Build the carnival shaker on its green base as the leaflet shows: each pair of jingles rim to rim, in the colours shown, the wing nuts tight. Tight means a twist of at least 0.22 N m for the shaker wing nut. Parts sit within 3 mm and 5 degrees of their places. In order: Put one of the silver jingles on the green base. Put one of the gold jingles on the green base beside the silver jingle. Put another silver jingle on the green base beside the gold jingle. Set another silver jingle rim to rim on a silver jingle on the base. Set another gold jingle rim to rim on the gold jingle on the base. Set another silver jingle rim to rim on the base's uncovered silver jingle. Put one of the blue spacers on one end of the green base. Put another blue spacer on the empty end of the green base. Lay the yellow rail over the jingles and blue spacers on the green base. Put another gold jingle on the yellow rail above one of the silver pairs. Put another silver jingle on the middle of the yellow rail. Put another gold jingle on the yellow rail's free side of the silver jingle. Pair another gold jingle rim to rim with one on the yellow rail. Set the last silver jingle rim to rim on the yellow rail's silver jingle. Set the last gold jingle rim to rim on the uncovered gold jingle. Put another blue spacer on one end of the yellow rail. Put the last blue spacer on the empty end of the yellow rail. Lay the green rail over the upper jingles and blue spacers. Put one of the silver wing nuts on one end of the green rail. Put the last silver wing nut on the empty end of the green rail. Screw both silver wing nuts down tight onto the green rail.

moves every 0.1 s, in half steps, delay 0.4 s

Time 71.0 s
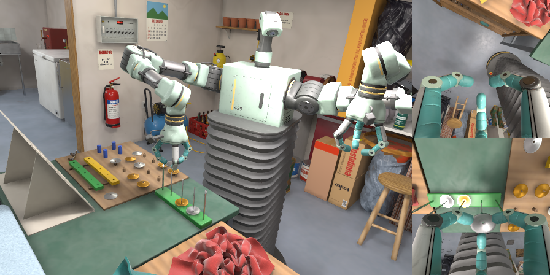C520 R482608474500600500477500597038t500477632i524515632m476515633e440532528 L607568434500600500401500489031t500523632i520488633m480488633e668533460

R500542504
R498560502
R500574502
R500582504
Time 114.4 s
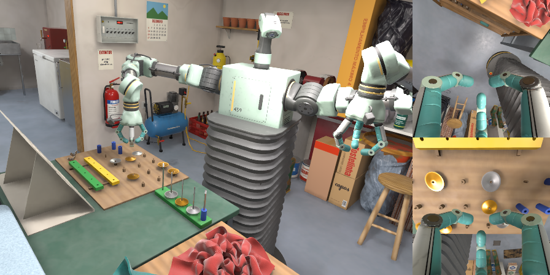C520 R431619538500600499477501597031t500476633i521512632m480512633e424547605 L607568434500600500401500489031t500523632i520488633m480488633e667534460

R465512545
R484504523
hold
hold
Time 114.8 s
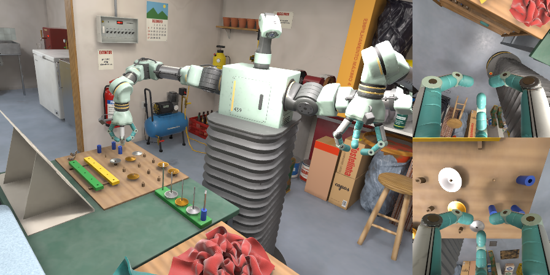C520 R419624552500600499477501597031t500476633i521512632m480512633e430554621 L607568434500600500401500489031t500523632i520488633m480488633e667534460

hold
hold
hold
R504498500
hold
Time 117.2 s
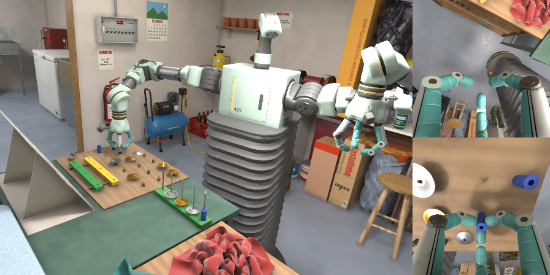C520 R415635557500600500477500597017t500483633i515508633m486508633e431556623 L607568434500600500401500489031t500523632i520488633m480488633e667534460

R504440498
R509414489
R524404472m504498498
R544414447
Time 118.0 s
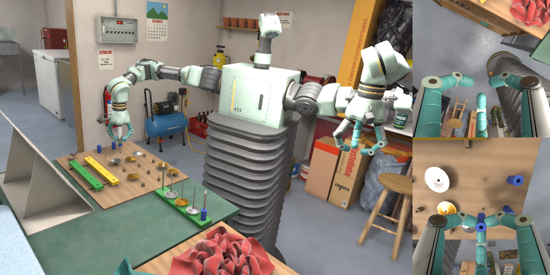C520 R416625557500600500477500597013t500485632i513507632m488506632e432555624 L607568434500600500401500489031t500523632i520488633m480488633e667534460

R585466397
R585468397
R584468395
R584466395
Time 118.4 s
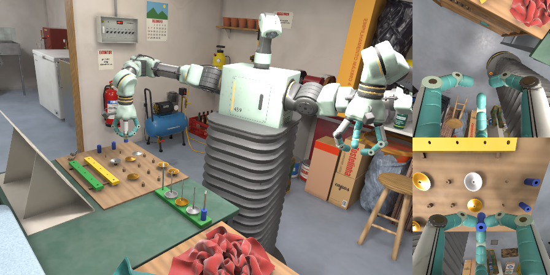C520 R427614541500600500477500597013t500485632i513507632m488506632e426548612 L607568434501600500401501489031t500523632i520488633m480488633e667534460

R585468397
R585468397
R585472397
R584476395
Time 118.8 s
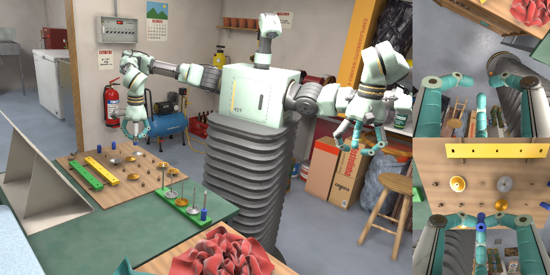C520 R441608524500600500477500597013t500485632i513507632m488506632e422542591 L607568434500600500401500489031t500523632i520488633m480488633e667534460

R583484398e536482367
R581490400
R570494415
R553496434
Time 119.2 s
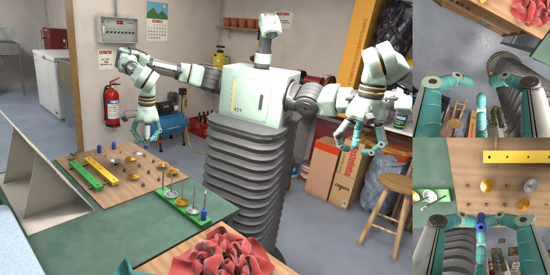C520 R455603506500600501477499597013t500485632i513507632m488506632e423537568 L607568434500600500401500489031t500523632i520488633m480488633e667534460

R533496459
R517498481
hold
hold
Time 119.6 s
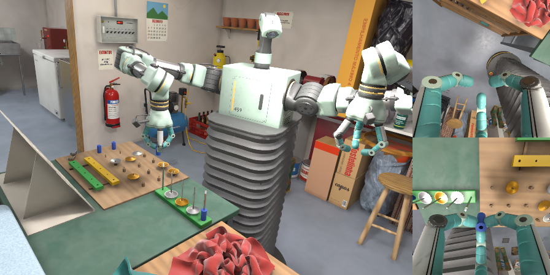C520 R468602490500600501477499597013t500485632i513507632m488506632e430534546 L607568434500600500401500489031t500523632i520488633m480488633e667534460

hold
hold
hold
hold
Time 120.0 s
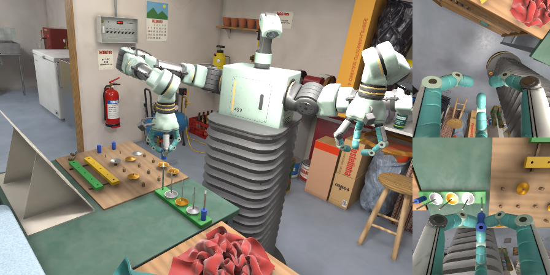C520 R474601483500600500477500597013t500485632i513507632m488506632e433534540 L607568434500600500401500489031t500523632i520488633m480488633e667534460

R498498504
R496498506
hold
hold
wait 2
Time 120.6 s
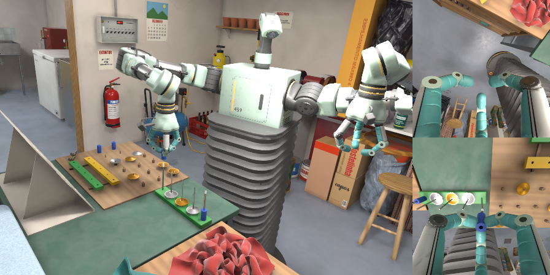C520 R473602483500600500477500597013t500485632i513507632m488506632e432535540 L607568434500600500401500489031t500523632i520488633m480488633e667534460

R500506504496500502500
R502516504494500502500
R502524506
R502524504
R500524502
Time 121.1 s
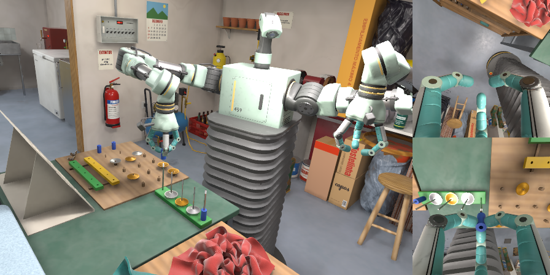C520 R473602483500600500477500597013t500485632i513507632m488506632e432535540 L607568434500600500401500489031t500523632i520488633m480488633e667534460

R500526502
R500540504
R500556504
R500576504
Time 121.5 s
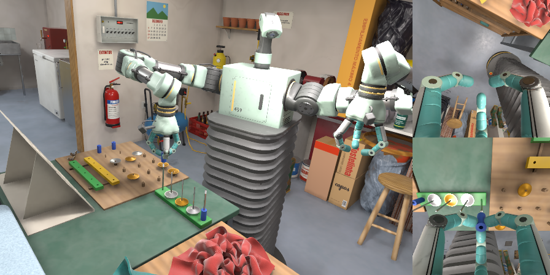C520 R473605483499600498477502597013t500485632i513507632m488506632e432537540 L607568434500600500401500489031t500523632i520488633m480488633e667534460

R500586504
R500588502
R500580502
R500564504
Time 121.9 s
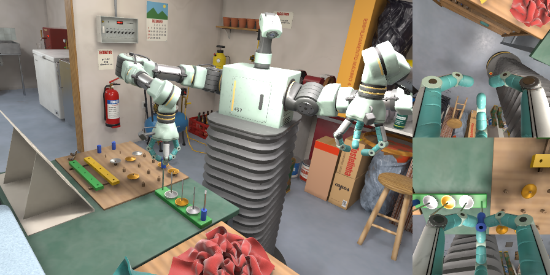C520 R473610483499600498477502597013t500485632i513507632m488506632e431541540 L607568434500600500401500489031t500523632i520488633m480488633e667534460

R500546504t500502499i496499498m503498498
R498526504t500501500i499499500m501499500
Rt500499500i501500500m499500500
R498502502t500498500i502501500m498501500
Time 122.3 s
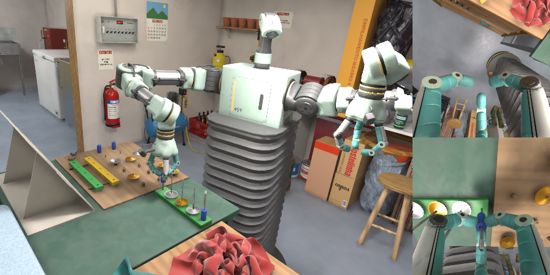C520 R473626483499600498477502597013t500485632i513507632m488506632e431550538 L607568434500600500401500489031t500523632i520488633m480488633e667534460

Rt500497499i503502499m497502499
R500498502t500496500i504502500m496502500
Rt500495500i504503500m494504500
Rt500496501i503502501
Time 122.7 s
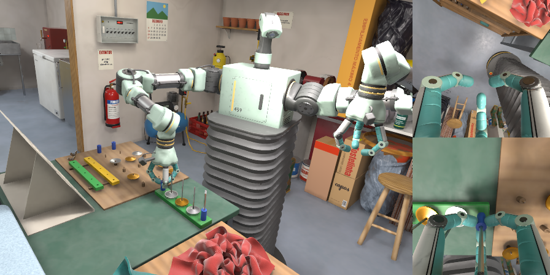C520 R473633483499600498477502597014t500484632i514507632m488507632e431554538 L607568434500600500401500489031t500523632i520488633m480488633e667534460

hold
R500486502
R500466502i501501500
R500434502m500500501
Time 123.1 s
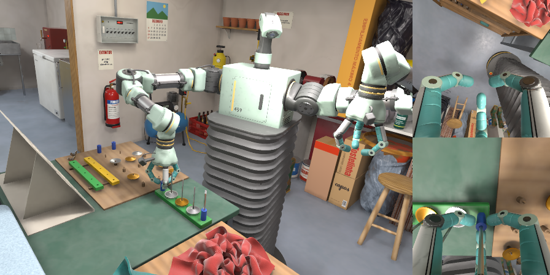C520 R473633483499600498477502597024t500479632i518510632m483509632e431555538 L607568434500600500401500489031t500523632i520488633m480488633e667534460

R498402502
R496380504
R494372504
R479390512t500492500i507504500m493504500
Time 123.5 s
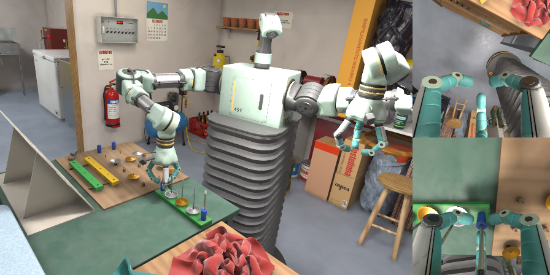C520 R473631483499600498477502597029t500477633i519511632m480511632e431554538 L607568434500600500401500489031t500523632i520488633m480488633e667534460

R453422522502500500500t500489503i511506504m489506503
R420462534504500498500i509505504
R393494544
R375516549504500498500
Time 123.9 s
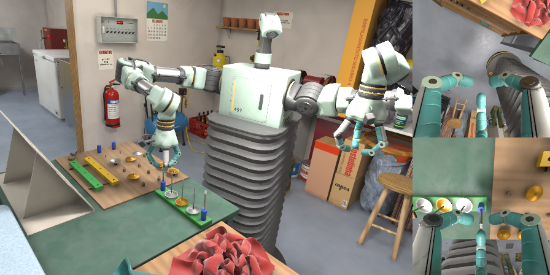C520 R473614483499600497477502597030t500477633i520512632m480511633e431542540 L607568434500600500401500489031t500523632i520488633m480488633e667534460

R370526552
R368530552
R370534552
R370536554t500499500
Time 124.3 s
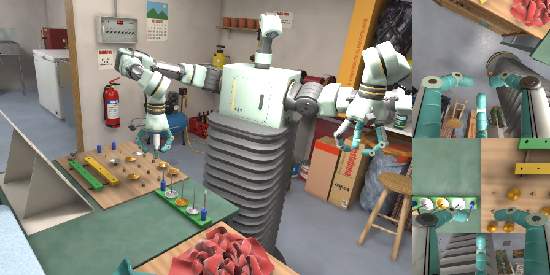C520 R462604488500600499477501597052t500466635i529517636m470517636e428537549 L607568434500600500401500489031t500523632i520488633m480488633e667534460

R370536554
R372536552
R377534549
R393530544
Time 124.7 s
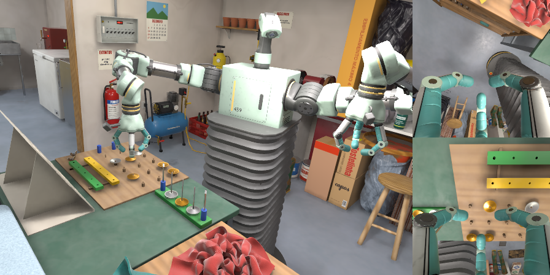C520 R440609496501600500477500597053t500466636i530517636m470517636e423540564 L607568434500600500401500489031t500523632i520488633m480488633e667534460

R416522536t500500501
R446514524
R473506514
hold
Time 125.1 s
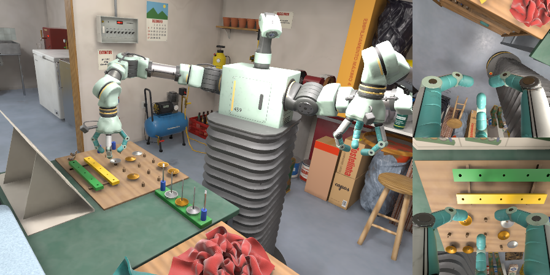C520 R419616504501600500477500597053t500465636i530517636m470517636e421544574 L607568434500600500401500489031t500523632i520488633m480488633e667534460

hold
hold
hold
hold
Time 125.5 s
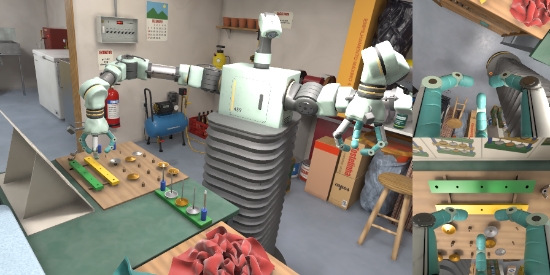C520 R407619509501600500477500597053t500465636i530517636m470517636e421546577 L607568434500600500401500489031t500523632i520488633m480488633e667534460

R502496500
R504496500
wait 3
R502516502
R502536502
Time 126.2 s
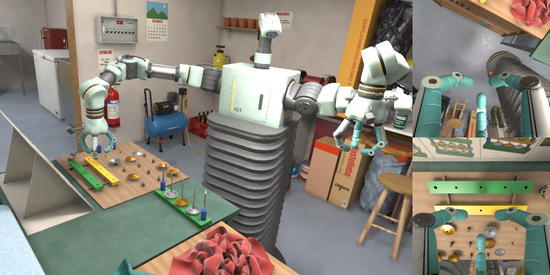C520 R407619509500600500477500597053t500465637i530517636m470517636e421546577 L607568434500600500401500489031t500523632i520488633m480488633e667534460

R502560502
R502570502
R502570502
R502562502
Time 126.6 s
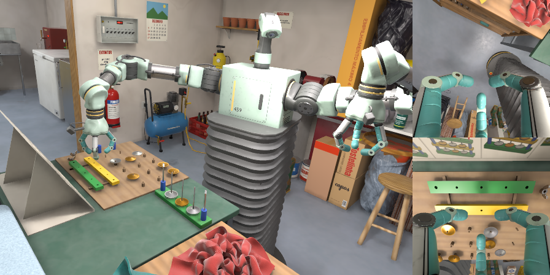C520 R407620509500600500477500597053t500465637i530517636m470517636e421546577 L607568434500600500401500489031t500523632i520488633m480488633e667534460

R502550502e499518484
R502538502t500502498i497498497m504498497e501512484
R502522502t500512496i490494496m511494497e501506486
R500510502e502508494
